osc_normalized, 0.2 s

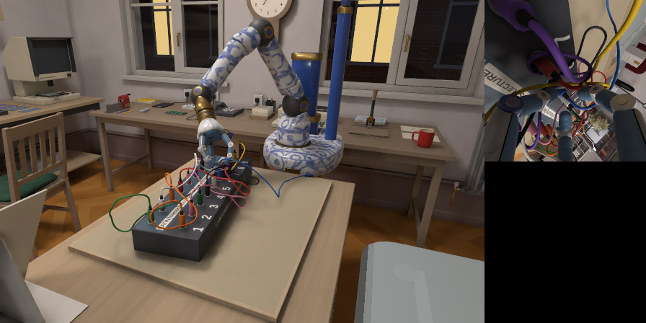R 576 -131 120, 56 47 -68, 51 45 73, 31, tips 0 -20 147, 22 13 147, -22 13 146. Base. Camera 1405 236 478, -88 -31 -36, -33 94 1

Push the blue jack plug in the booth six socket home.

[-0.083, -0.074, 0.105, 0.000, 0.000, 0.000, 0.65, 0.000, -0.028, 0.002, -0.011, -0.006, 0.001, 0.015, -0.009, -0.001, 0.000, 0.000, 0.000]
